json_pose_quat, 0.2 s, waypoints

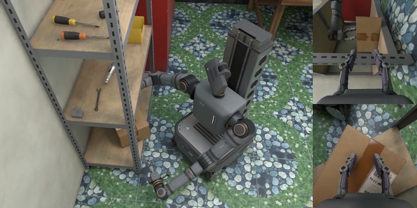R 413 -386 275, -12 40 -91, 96 29 0, 50. L 496 -109 200, -26 -96 -2, -4 3 -100, 51. Camera 940 591 1812, -38 -50 -78, -78 63 -2
{"right": {"position": [0.413, -0.386, 0.275], "rotation": [0.173, -0.581, -0.785, -0.127], "gripper": 0.050}, "left": {"position": [0.496, -0.109, 0.200], "rotation": [0.110, -0.078, -0.710, 0.691], "gripper": 0.051}}

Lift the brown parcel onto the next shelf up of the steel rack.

{"right": {"position": [0.413, -0.386, 0.273], "rotation": [0.173, -0.580, -0.786, -0.128]}, "left": {"position": [0.495, -0.109, 0.200], "rotation": [0.108, -0.078, -0.713, 0.688]}}
